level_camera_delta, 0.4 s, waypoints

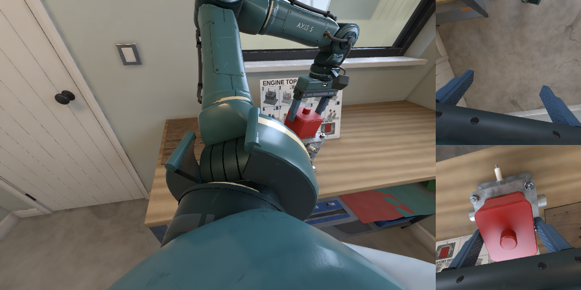R 290 237 436, 0 100 0, -99 0 -17, 83. L -459 230 -36, 0 100 0, -22 0 -98, 110. Base. Head -77 40. Camera 454, 0 64 77, 100 0 0

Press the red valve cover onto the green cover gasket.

R500479499500500500527 L500500500 B500500500 E501500
